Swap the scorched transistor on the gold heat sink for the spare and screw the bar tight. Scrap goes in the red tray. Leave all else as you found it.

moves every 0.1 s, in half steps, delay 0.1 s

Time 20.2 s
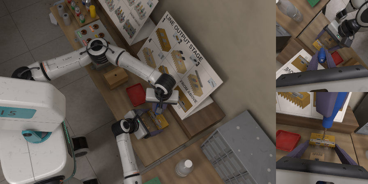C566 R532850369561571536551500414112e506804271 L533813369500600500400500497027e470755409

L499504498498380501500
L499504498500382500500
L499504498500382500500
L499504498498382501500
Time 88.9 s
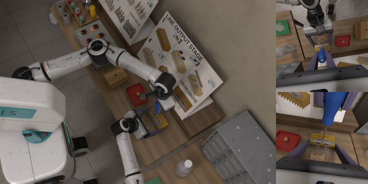C566 R532850369561571536550500414112e508800272 L533811370500600500442500581027e470756409

L500500500500384500500
L500500500500384500500
L498500501499382498500
L498500501499382498500e495490508
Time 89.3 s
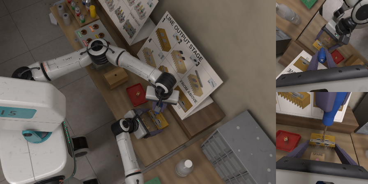C566 R532850369561571536550500414112e508800272 L533811370499600500400499506027e470755409

L500500500498384501500
L502498499498384501500
L499500498500382500500
L498500501502382499500
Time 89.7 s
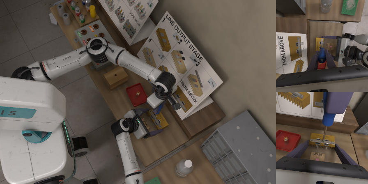C566 R532850369561571536550500414112e507800272 L532811370500600499433499426027e469754409

L500498500500382500500
L500498500500382500500
L500500500500384500500
L501500497500384500500
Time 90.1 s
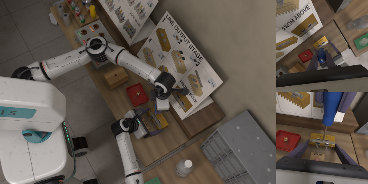C566 R532850369561571536550500414112e507800272 L532811370500600500517500401027e469753410

L502500499500382500500
L500500500500382500500
L500500500500384500500
L500500500500396500500
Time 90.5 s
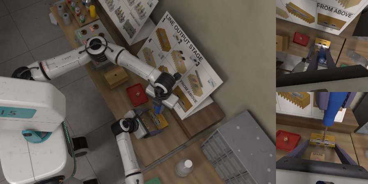C566 R532850369561571536550500414112e507800272 L533811369500600500588500452027e469751409

L500500500500416500500
L500504500500446500500
L500510500500476500500
L500512500500512500500
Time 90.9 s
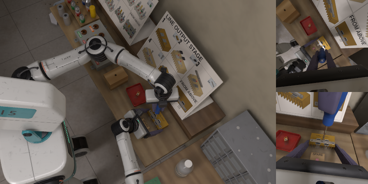C566 R532850369561571536550500414112e507800272 L533811369501600500599499513027e469751409

L500506500500552500500
L500504500500584500500
L500504500500604500500
L498504501500616500500
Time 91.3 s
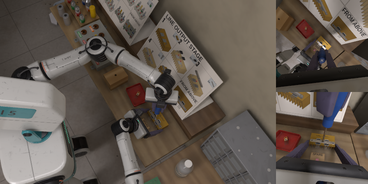C566 R532850369561571536550500414112e507800272 L533812369501600500598500480027e469752409

L498504501500620500500
L500504500500620500500
L500504500501618502500
L500504500501618502500
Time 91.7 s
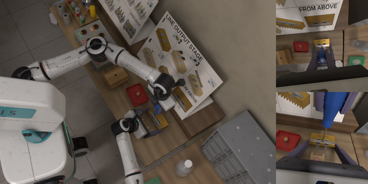C566 R532850369561571536550500414112e507800272 L532812369501600500547500412027e469753410

L498504501500620500500
L498504501498620501500
L500504500499620503500
L500504500501620502500
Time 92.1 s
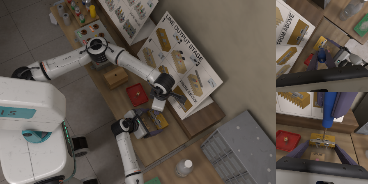C566 R532850369561571536550500414112e507800272 L532812370501600500460500408027e469755410

L500504500500620500500
L498504501498618501500
L500504500500618500500
L500504500501620502500
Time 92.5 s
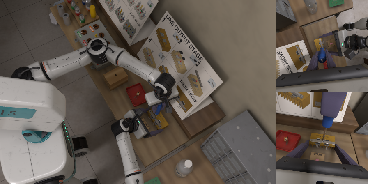C566 R532850369561571536550500414112e507800272 L533812370500600500404500474027e470756410

L500504500501620502500
L500504500500620500500
L500504500500620500500
L500504500501618502500
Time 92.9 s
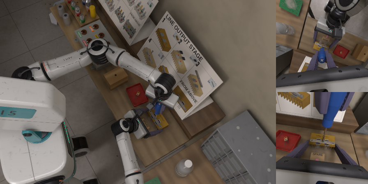C566 R532850369561571536550500414112e507800272 L533812370500600500419500559027e470756410

L499504498501618502500
L498504501500594500500
L498504501500546500500
hold
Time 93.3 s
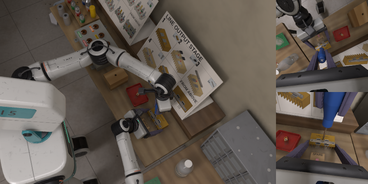C566 R532850369561571536550500414112e507800272 L533812369500600500488500599027e470757409

hold
L500496500501494502500
L500490500501480502500
L498488501500440500500
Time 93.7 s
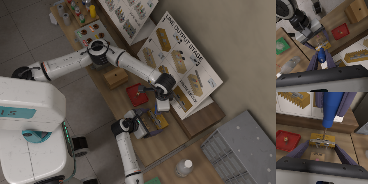C566 R532850369561571536550500414112e507800272 L533812369500600500491500600027e470757409

L500494500499402498500
L500498500500386500500
L500500500500384500500
L500500500500384500500
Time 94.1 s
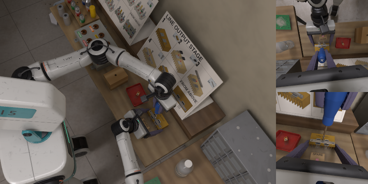C566 R532850369561571536550500414112e507800272 L533811370500600500433500574027e470756409

L498500501498384501500
L498500501498382501500e497490503
L500500500500382500500
L500500500500384500500
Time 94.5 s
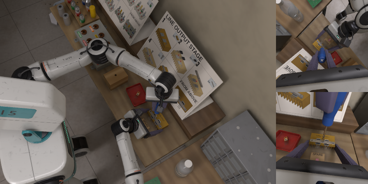C566 R532850369561571536551500414112e508800272 L532811370499600499400499494027e470755409

L499500498500384500500
L500498500500382500500
L500498500500382500500
L500500500500382500500
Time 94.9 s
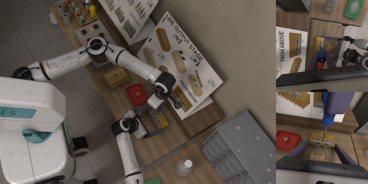C566 R532850369561571536550500414112e508800272 L532811370500600499442499419027e469753409

L499500498500382500500
L500500500500384500500
L500500500500384500500
L500500500500382500500
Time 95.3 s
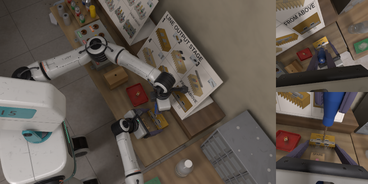C566 R532850369561571536550500414112e508800272 L532811369500600499527499404027e469752410

L500500500501382502500
L500500500501384502500
L502500499500386500500
L502500499500404500500
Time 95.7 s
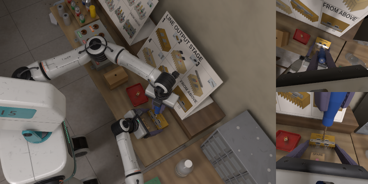C566 R532850369561571536550500414112e508800272 L532811369500600500592500461027e469751409

L500502500500430500500
L500506500500462500500
L500510500500494500500
L500508500500534500500
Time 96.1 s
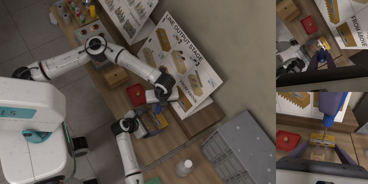C566 R532850369561571536550500414112e508800272 L533812369500600500599500515027e469750409

L498504501500568500500
L498504501500594500500
L500504500500612500500
L500504500500618500500
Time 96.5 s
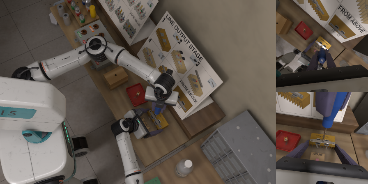C566 R532850369561571536550500414112e508800272 L532813369501600500595499470027e469752409

L500504500500618500500
L500504500500618500500
L500504500500620500500
L500504500500620500500
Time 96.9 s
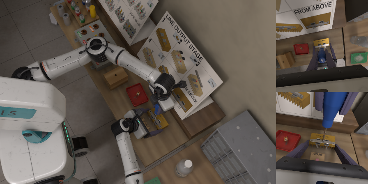C566 R532850369561571536550500414112e508800272 L532813369500600500537500407027e469753410

L500504500500618500500
L500504500500618500500
L500504500498620501500
L500504500498620501500
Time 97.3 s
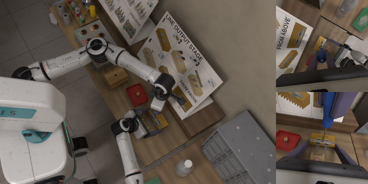C566 R532850369561571536550500414112e508800272 L532813370500600500450500413027e469754410

L500504500500620500500
L499504498500618500500
L500504500501618502500
L500504500501620502500
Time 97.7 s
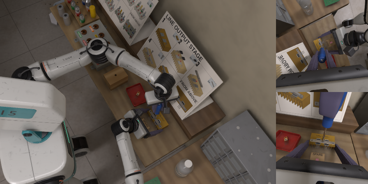C566 R532850369561571536550500414112e508800272 L533813370500600500401500485027e470756410

L500504500500620500500
L500504500500618500500
L500504500501618502500
L499504498501620502500
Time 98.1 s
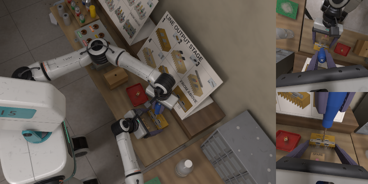C566 R532850369561571536550500414112e508800272 L533813370500600500426500568027e470756410

L500502500501610502500
L498496501500562500500
L498490501500504500500
L498488501501444502500
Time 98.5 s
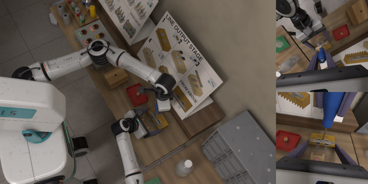C566 R532850369561571536550500414112e508800272 L533813370500600500489500599027e470757409

L499494498501402502500
L500500500500386500500
L500500500499384498500
L500498500499384498500
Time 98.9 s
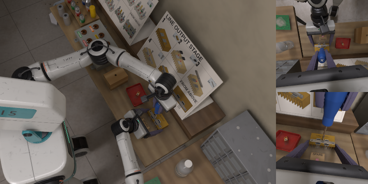C566 R532850369561571536550500414112e508800272 L532811370499600501433499574027e470756409

L500500500500382500500e498490501
L500500500498382501500
L500500500500384500500
L500500500500384500500
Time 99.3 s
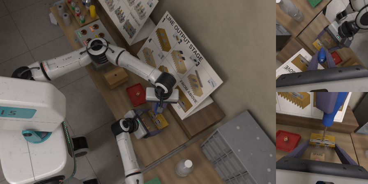C566 R532850369561571536551500414112e507800272 L532811370500600500400500494027e470754409

L500500500500382500500
L498498501500382500500
L500498500500382500500
L500500500500384500500
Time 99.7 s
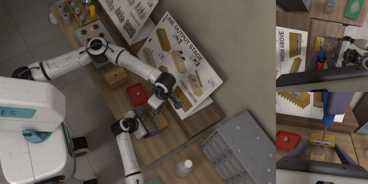C566 R532850369561571536550500414112e507800272 L532811370500600500442500418027e469754409

L499500498500384500500
L499500498500382500500
L500500500500382500500
L500500500500382500500
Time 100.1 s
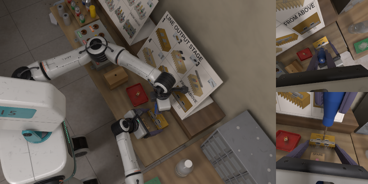C566 R532850369561571536550500414112e507800272 L532811369500600499528499404027e469752410

L500500500500382500500
L500500500500384500500
L502500499501388502500
L502500499501406502500
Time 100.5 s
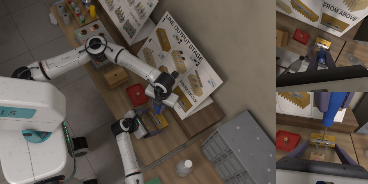C566 R532850369561571536550500414112e507800272 L532811369501600500592499462027e469751410

L500500500500430500500
L500500500500462500500
L500500500500486500500
hold
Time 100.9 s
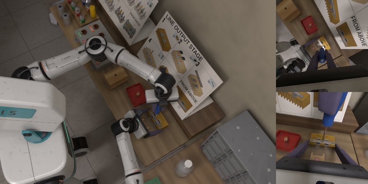C566 R532850369561571536550500414112e508800272 L533811369500600500599500514027e469750409

hold
L500506500
L500512500500506500500
L500510500500534500500
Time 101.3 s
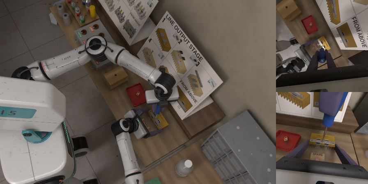C566 R532850369561571536550500414112e507800272 L533812369500600500599500516027e469751409

L498504501500568500500
L498504501500596500500
L500504500500612500500
L500504500500618500500
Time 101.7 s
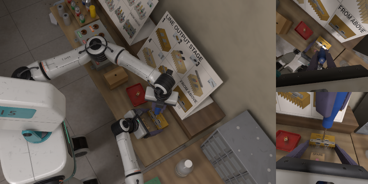C566 R532850369561571536550500414112e507800272 L532813369501600500595500470027e469752410

L500504500500618500500
L500504500500618500500
L500504500500620500500
L500504500500620500500
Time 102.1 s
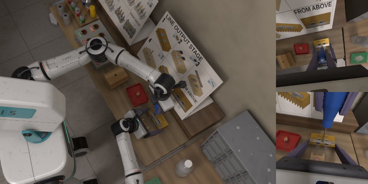C566 R532850369561571536550500414112e507800272 L532813369500600500537500407027e469753410

L500504500500618500500
L500504500498618501500
L500504500498620501500
L500504500500620500500
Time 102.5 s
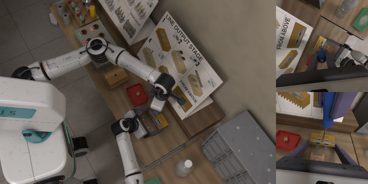C566 R532850369561571536550500414112e507800272 L532813370500600500450500413027e469755410

L499504498500618500500
L500504500500618500500
L500504500501620502500
L500504500501620502500
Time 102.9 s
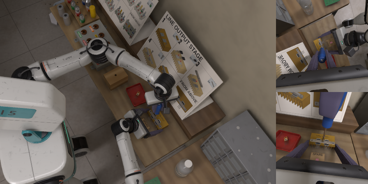C566 R532850369561571536550500414112e507800272 L532813370501600500401501485027e470756410

L499504498501618502500
L500504500501618502500
L500504500499620503500
L498504501499620503500
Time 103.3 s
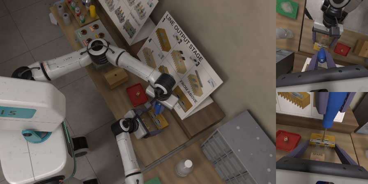C566 R532850369561571536550500414112e507800272 L533813370500600500426500568027e470756409

L497502499500608500500
L497496499500560500500
L500490500501504502500
L500488500501446502500
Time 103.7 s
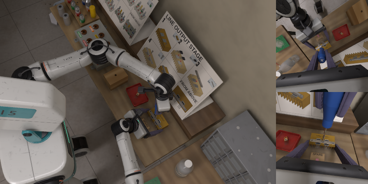C566 R532850369561571536550500414112e507800272 L533813370501600500488500599027e470757410

L500494500500402500500
L500498500500386500500
L500500500500384500500
L500500500500384500500e496488501
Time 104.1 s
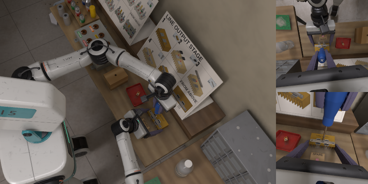C566 R532850369561571536550500414112e507800272 L533811370500600500433500574027e470756409

L498500501500382500500
L498500501500382500500
L500500500499384498500
L500498500499384498500
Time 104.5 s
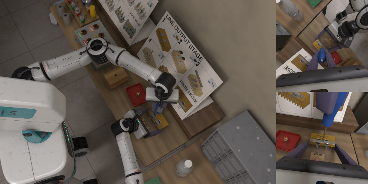C566 R532850369561571536550500414112e508800272 L532811370499600500400499494027e470754409

L500498500500382500500
L500500500500382500500
L499500498500384500500
L500500500500384500500
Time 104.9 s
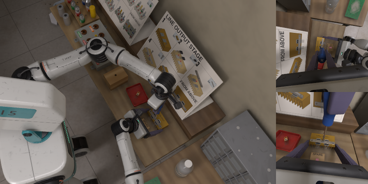C566 R532850369561571536550500414112e508800272 L532811370500600500442500418027e469753409

L500500500500382500500
L500500500500382500500
L500500500500382500500
L500500500500382500500
